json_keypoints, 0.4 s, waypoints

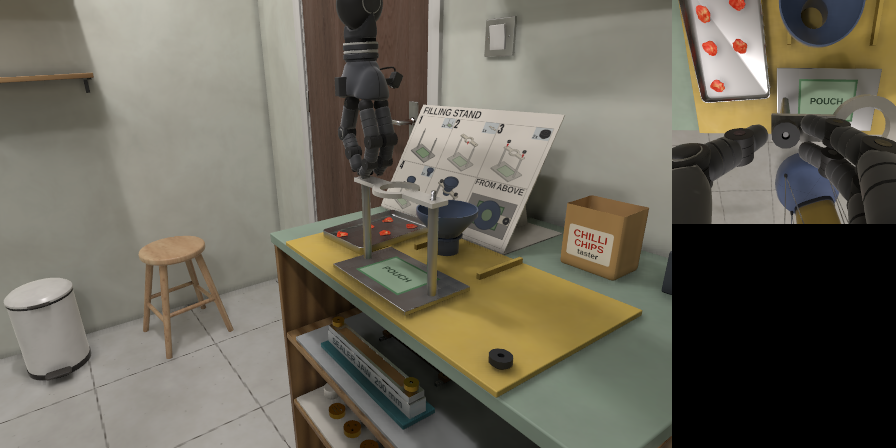R 909 -151 211, 0 0 -100, -43 -90 0, 32, tips 0 -28 177, 15 26 178, -15 27 178. Base. Camera 232 -606 386, 74 58 -34, 60 -80 -5
{"arm": {"points": [908.7, -150.9, 330.8, 919.8, -127.3, 210.8, 897.5, -174.0, 210.8], "thumb": [0.0, -27.8, 176.7], "index": [15.2, 26.3, 178.1], "middle": [-15.2, 26.5, 178.3]}, "base": [0.0, 0.0, 0.000]}

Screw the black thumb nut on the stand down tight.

{"arm": {"points": [909.0, -149.9, 328.3, 917.9, -131.3, 208.3, 899.6, -167.8, 208.3], "thumb": [0.0, -22.8, 176.7], "index": [15.2, 21.3, 178.1], "middle": [-15.2, 20.5, 178.3]}, "base": [0.0, 0.1, 0.000]}
